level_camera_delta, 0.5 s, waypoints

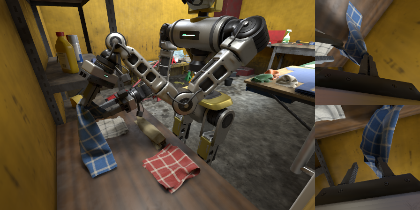R -219 290 510, -82 20 -53, 54 0 -84, 58. L -236 210 435, -52 79 -32, -38 -55 -74, 3. Base. Camera 1269, -1 46 89, 100 2 0

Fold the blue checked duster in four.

R492500522500507500503 L500500500500500500498 B500500500
